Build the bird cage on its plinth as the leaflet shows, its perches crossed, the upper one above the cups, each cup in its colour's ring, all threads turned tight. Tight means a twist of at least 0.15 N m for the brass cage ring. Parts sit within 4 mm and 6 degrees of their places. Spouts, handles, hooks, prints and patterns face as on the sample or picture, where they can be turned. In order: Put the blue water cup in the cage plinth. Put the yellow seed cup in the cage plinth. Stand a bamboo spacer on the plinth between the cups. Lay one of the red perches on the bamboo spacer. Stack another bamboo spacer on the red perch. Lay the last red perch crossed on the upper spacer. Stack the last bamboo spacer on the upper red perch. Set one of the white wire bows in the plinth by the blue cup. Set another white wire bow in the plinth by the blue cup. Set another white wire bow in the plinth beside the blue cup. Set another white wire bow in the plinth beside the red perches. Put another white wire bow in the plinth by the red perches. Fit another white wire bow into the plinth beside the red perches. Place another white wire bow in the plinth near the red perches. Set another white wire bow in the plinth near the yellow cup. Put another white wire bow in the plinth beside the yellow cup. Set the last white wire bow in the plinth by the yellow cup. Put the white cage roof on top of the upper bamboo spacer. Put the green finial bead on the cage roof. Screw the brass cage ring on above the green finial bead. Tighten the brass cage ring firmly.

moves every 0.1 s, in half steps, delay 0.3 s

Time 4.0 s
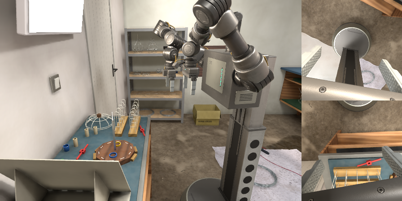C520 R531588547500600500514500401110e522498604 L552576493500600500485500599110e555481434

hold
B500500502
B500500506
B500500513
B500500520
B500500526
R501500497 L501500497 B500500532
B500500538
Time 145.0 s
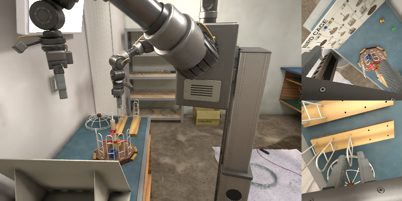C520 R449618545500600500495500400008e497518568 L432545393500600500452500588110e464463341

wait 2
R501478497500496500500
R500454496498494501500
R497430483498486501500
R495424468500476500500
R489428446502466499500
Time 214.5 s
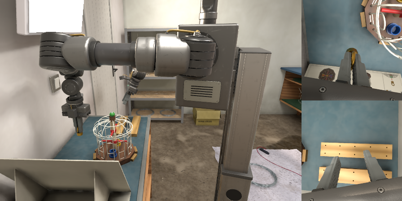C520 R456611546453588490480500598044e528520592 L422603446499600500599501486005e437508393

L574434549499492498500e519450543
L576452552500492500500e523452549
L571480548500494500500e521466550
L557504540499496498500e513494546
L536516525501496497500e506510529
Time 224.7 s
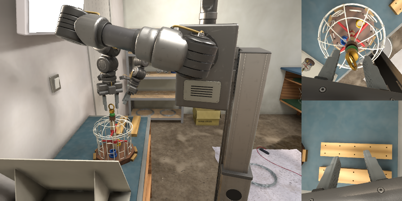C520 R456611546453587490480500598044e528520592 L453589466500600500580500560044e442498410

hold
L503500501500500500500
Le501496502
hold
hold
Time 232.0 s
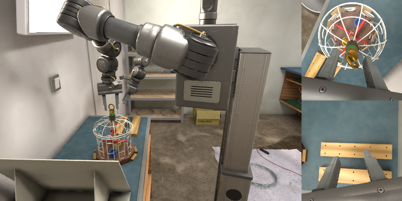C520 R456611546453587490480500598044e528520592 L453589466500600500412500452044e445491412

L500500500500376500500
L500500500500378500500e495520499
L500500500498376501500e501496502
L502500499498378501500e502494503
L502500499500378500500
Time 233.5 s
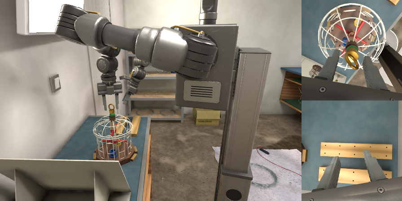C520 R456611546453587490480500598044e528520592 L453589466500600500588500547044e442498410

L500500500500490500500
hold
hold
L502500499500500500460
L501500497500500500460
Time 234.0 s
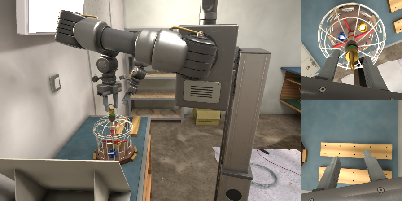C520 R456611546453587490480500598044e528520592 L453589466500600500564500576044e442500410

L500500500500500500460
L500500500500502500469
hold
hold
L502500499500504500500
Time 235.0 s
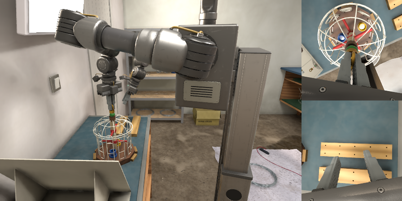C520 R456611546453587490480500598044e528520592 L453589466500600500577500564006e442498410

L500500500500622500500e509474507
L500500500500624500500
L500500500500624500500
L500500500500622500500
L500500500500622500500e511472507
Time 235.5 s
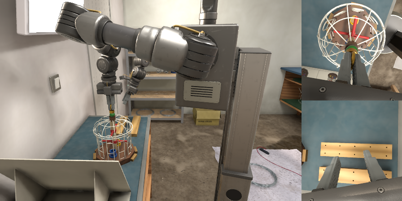C520 R456611546453587490480500598044e528520592 L453589466500600500596500472005e444493412

L500500500500624500500
L500500500500624500500
L500500500500624500500
L500500500500622500500e513476511
L500500500500624500500
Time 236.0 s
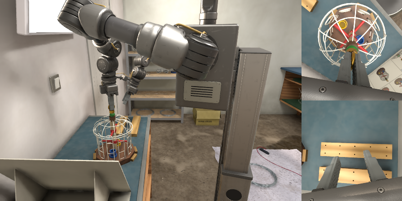C520 R456611546453587490480500598044e528520592 L453590466500600500524500403005e446487414

L500500500500622500500
L500500500500622500500e514476512
L500500500500624500500
L500500500500622500500
L500500500500624500500e505496504
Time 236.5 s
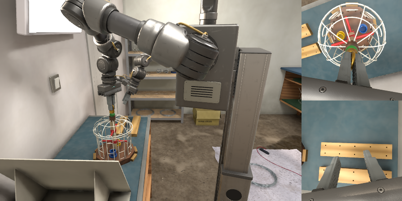C520 R456611546453587490480500598044e528520592 L453590466500600500429500430005e450482416

L500500500500624500500
L500500500500622500500e497504499
L500500500500622500500
L500500500500622500500e497504499
L500500500500624500500e500502500
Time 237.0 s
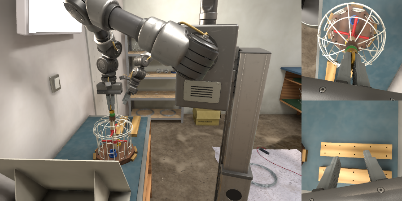C520 R456611546453587490480500598044e528520592 L453590466500600500403500526005e451480417

L500500500500624500500
L500500500500624500500
L500500500500620500500
L500500500500604500500
L502500499500582500500
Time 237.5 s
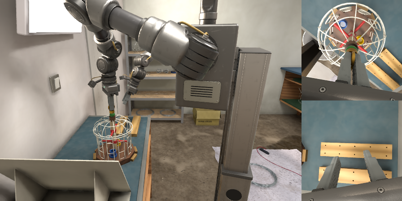C520 R456611546453587490480500598044e528520592 L453590466500600500473500596005e452479418

L502500499500548500500
hold
hold
hold
L502500499500500500539
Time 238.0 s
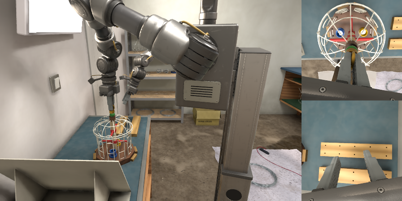C520 R456611546453587490480500598044e528520592 L453590466500600500531500595005e454476420

hold
hold
hold
hold
hold
L500500500500486500500
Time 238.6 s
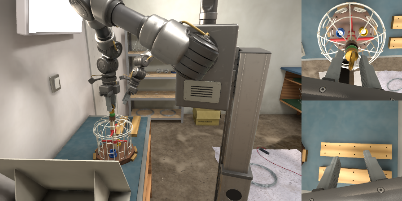C520 R456611546453587490480500598044e528520592 L453590466500600500531500595044e454476420

L500500500500460500500
L500500500500428500500
L500500500500402500500e490512492
L499500498500384500500
L499498498500378500500
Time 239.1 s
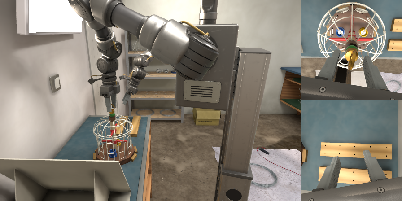C520 R456611546453587490480500598044e528520592 L453590466500600500515500599044e453478419

L500500500500376500500
L500500500500376500500
L500500500500378500500
L500500500500378500500e489520493
L500500500500378500500
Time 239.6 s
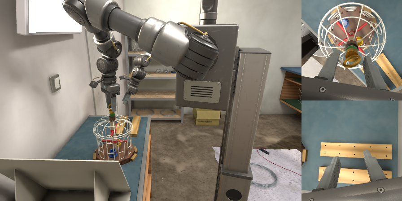C520 R456611546453587490480500598044e528520592 L453590466500600500426500567044e449483416

L500500500500378500500
L502500499500378500500
L502500499498376501500e490518492
L500500500498376501500
L500500500500378500500
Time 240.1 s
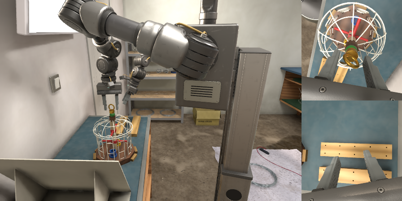C520 R456611546453587490480500598044e528520592 L453590466500600500404500471044e446488413

L500500500500378500500
L499500498500376500500e491522493
L500500500500376500500
L502500499500376500500
L502500499500378500500e496514498
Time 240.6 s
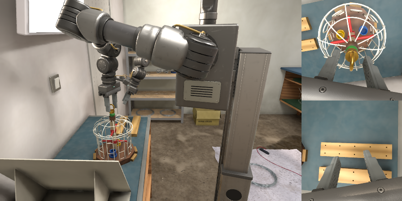C520 R456611546453587490480500598044e528520592 L453590466500600500477500403044e444494411

L500500500498378501500e502496503
L500500500498378501500
L500500500500378500500e498508501
L502500499500376500500e501498502
L500498500500376500500e501492497
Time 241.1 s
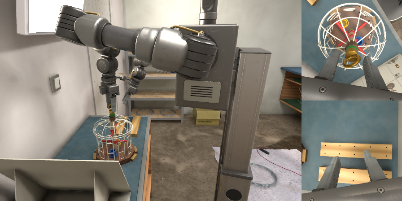C520 R456611546453587490480500598044e528520592 L453590466500600500572500431044e443496411

L500500500500378500500
L500500500500378500500e500500500
L500500500500388500500e501496502
L500498500501406502500
L502500499500434500500
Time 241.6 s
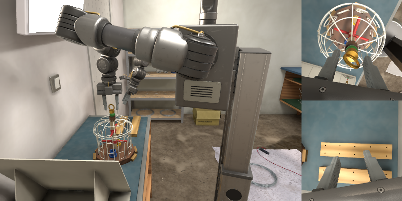C520 R456611546453587490480500598044e528520592 L453590466500600500596500527044e443497411

L501500497500468500500
hold
hold
L500500500
L500500500500500500460
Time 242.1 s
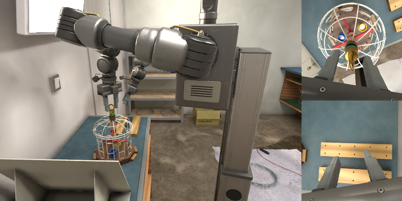C520 R456611546453587490480500598044e528520592 L453590466500600500565500576044e442498410

L500500500500500500460
L500500500500500500460
hold
hold
hold
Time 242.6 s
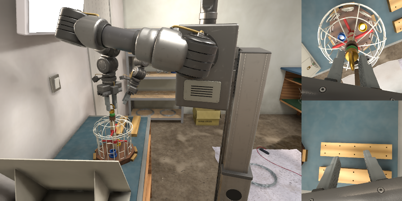C520 R456611546453587490480500598044e528520592 L453590466500600500565500576013e442498410

L500500500500504500500
L500500500500526500500
L500500500500554500500e505486504
L500500500500588500500
L500500500500608500500
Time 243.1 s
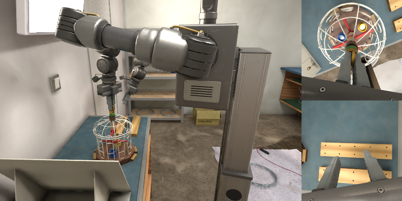C520 R456611546453587490480500598044e528520592 L453590466500600500570500572005e442498410

L500500500500620500500e509476507
L500500500500622500500
L500500500500622500500
L500500500500624500500e511478510
L500500500500624500500
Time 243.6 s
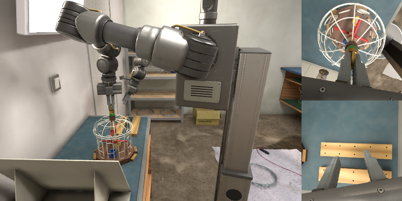C520 R456611546453587490480500598044e528520592 L453590466500600500600500492005e444492412

L500500500500624500500
L500500500500622500500e512476509
L500500500500622500500
L500500500500624500500
L500500500500622500500e513476511
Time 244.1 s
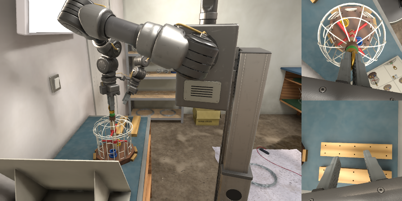C520 R456611546453587490480500598044e528520592 L453590466500600500543500410005e447487414

L500500500500624500500
L500500500500618500500
L500500500500594500500
L500500500500564500500e510486508
L500500500500544500500
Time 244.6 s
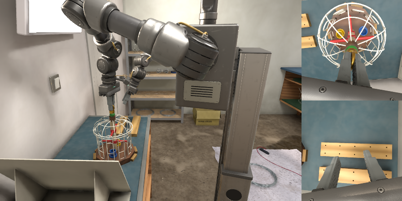C520 R456611546453587490480500598044e528520592 L453590466500600500445500416005e450482416

L500500500500540500500
L500500500500540500500e500500500
L500500500500546500500e495508496
L500500500500572500500
L500500500500600500500e500500500
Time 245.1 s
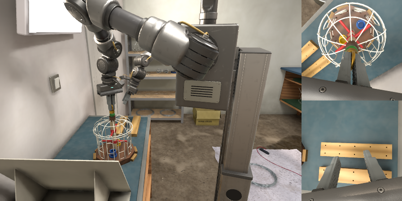C520 R456611546453587490480500598044e528520592 L453590466500600500414500449005e451480418

L500500500500618500500e500500500
L500500500500622500500
L500500500500622500500e500500500
L500500500500624500500
L500500500500624500500e496506498
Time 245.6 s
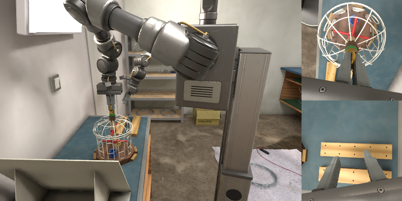C520 R456611546453587490480500598044e528520592 L453590466500600500404500527005e451480417

L500500500500624500500
L500500500500622500500
L500500500500620500500
L500500500500604500500
L500500500500580500500
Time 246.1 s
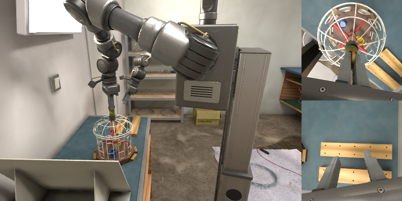C520 R456611546453587490480500598044e528520592 L453590466500600500475500597005e452479418

L500500500500548500500
hold
hold
hold
L500500500500500500539
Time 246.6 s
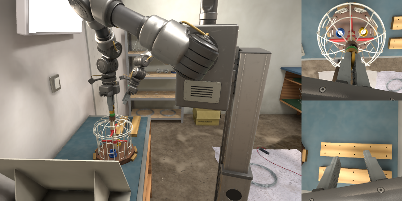C520 R456611546453587490480500598044e528520592 L453590466500600500532500595005e454477420

hold
hold
hold
hold
hold
L502500499500486500500
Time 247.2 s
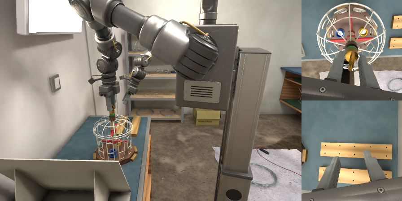C520 R456611546453587490480500598044e528520592 L453590466500600500532500595041e454477420

L502500499500460500500
L500500500500428500500
L499500498500400500500
L499500498500386500500
L499500498500378500500
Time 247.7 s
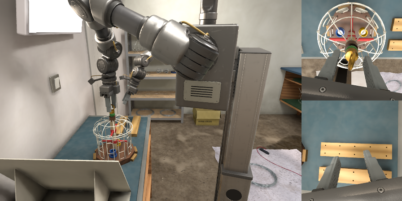C520 R456611546453587490480500598044e528520592 L453590466500600500516500599044e453478419

L500498500500378500500e488518491
L500500500500376500500
L500500500500376500500
L502500499500376500500
L502500499500378500500
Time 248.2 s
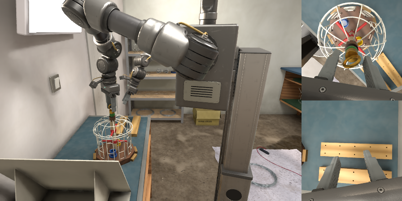C520 R456611546453587490480500598044e528520592 L453590466500600500427500568044e449483416

L500500500500376500500e490518492
L500500500498378501500
L500500500498378501500
L502500499500378500500
L500500500500376500500
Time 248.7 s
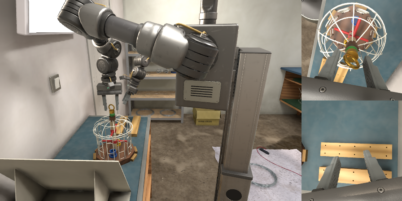C520 R456611546453587490480500598044e528520592 L453590466500600500404500470044e446489413

L499500498500376500500e491520493
L500500500500376500500
L500500500500376500500
L502500499500376500500
L500500500498378501500e500502500
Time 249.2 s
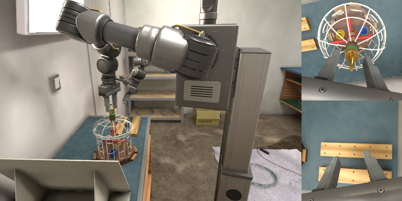C520 R456611546453587490480500598044e528520592 L453590466500600500477500403044e443494411

L500500500498378501500e503490501
L500500500500376500500
L502500499500376500500e499500498
L502500499500376500500e501496502
L500498500500378500500
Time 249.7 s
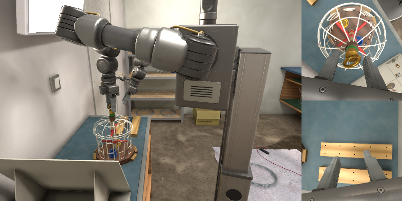C520 R456611546453587490480500598044e528520592 L453590466500600500572500431044e443497411

L500500500500378500500e500500500
L499500498500376500500e501500502
L500498500500386500500
L502500499500408500500
L500500500500436500500
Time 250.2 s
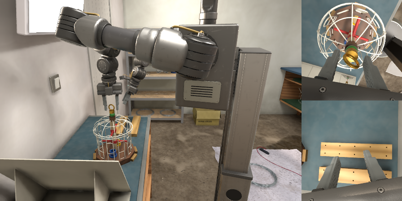C520 R456611546453587490480500598044e528520592 L453590466500600500596500527044e443496411

L499500498500468500500
hold
hold
hold
L502500499500500500460
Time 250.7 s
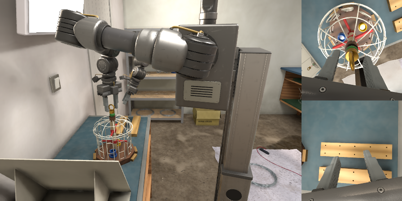C520 R456611546453587490480500598044e528520592 L453590466500600500565500576044e442499410

L500500500500500500460
L500500500500500500460
L500500500500500500465
hold
hold
hold
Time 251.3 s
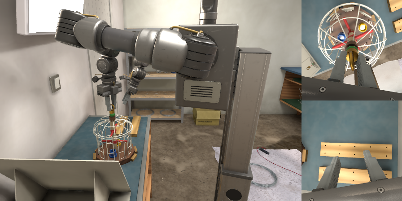C520 R456611546453587490480500598044e528520592 L453590466500600500565500576007e442499410

hold
L500500500500514500500e503488501
L500500500500540500500
L500500500500572500500
L500500500500600500500
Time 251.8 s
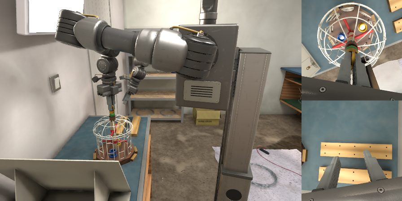C520 R456611546453587490480500598044e528520592 L453590466500600500567500574005e442498410

L500500500500598500500
L500500500500576500500e506484506
L500500500500552500500
L500500500500542500500
L500500500500540500500
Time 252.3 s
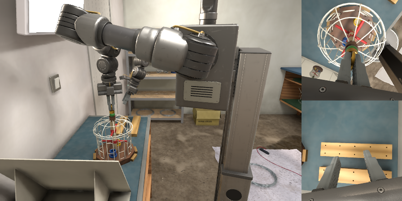C520 R456611546453587490480500598044e528520592 L453590466500600500599500515005e443495411

L500500500500540500500
L500500500500558500500
L500500500500588500500e509480507
L500500500500610500500
L500500500500620500500
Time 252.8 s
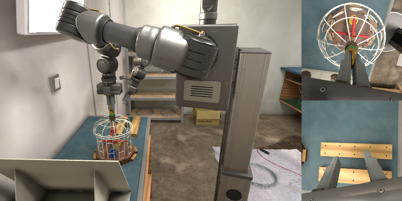C520 R456611546453587490480500598044e528520592 L453590466500600500597500477005e444493412

L500500500500624500500e510478508
L500500500500624500500
L500500500500622500500e513474511
L500500500500622500500
L500500500500622500500
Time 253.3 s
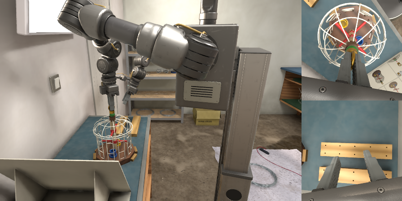C520 R456611546453587490480500598044e528520592 L453590466500600500534500406005e446487414

L500500500500624500500e514476512
L500500500500624500500
L500500500500624500500
L500500500500622500500e508490505
L500500500500624500500
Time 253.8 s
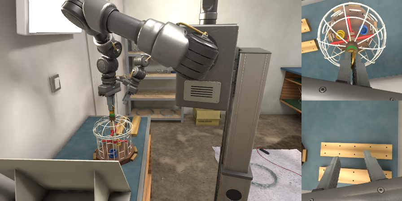C520 R456611546453587490480500598044e528520592 L453590466500600500436500423005e450482417

L500500500500608500500
L500500500500578500500e501498502
L500500500500552500500e491510493
L500500500500542500500
L500500500500540500500
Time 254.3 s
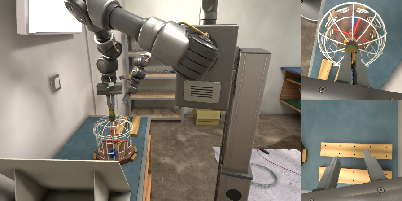C520 R456611546453587490480500598044e528520592 L453590466500600500400500504005e452479418

L500500500500540500500
L500500500500558500500
L500500500500586500500e496506498
L500500500500610500500
L500500500500620500500e496506498
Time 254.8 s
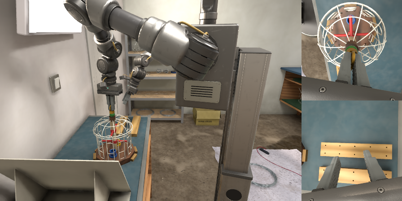C520 R456611546453587490480500598044e528520592 L453590466500600500409500541005e451479418

L500500500500624500500
L500500500500622500500
L500500500500604500500
L500500500500478500500
hold
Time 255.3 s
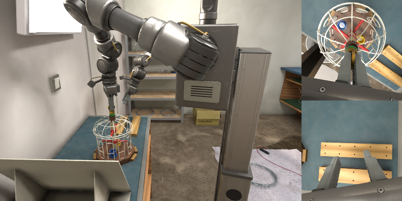C520 R456611546453587490480500598044e528520592 L453590466500600500483500599005e452479418

hold
hold
hold
L500500500500506500500
L500500500500514500500
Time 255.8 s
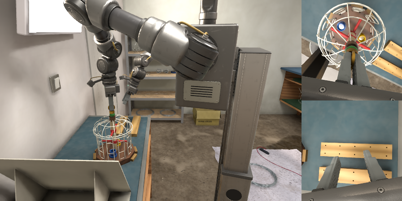C520 R456611546453587490480500598044e528520592 L453590466500600500475500597006e451480418

L500500500500522500500
L500500500500524500500
L500500500500526500500
L500500500500524500500
L500500500500516500500
